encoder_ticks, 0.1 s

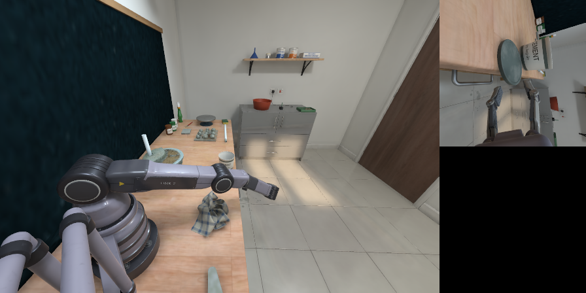R joints 24 101 27 67 84 -37, 582 -63 22, 23 90 -38, 11 36 93, 42. Camera 42 -434 593, 60 64 -48, 73 -68 0
2324,3195,2352,2805,3004,1622,42

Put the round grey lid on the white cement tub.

2318,3198,2350,2809,2998,1623,42
